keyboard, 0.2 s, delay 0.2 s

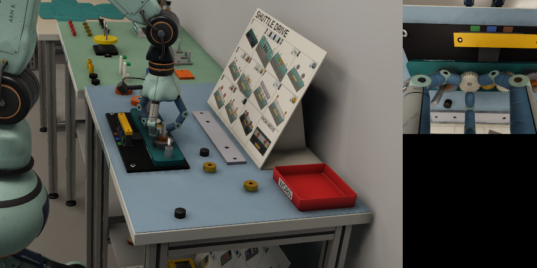R -55 601 1359, 1 100 0, 22 0 98, 32, tips 0 -25 133, 21 12 132, -20 12 132. Base. Camera 639, 3 40 91, 100 -8 0

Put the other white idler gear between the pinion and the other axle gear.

> z10 thumb 0 -6 0 index 5 3 0 middle -5 3 0
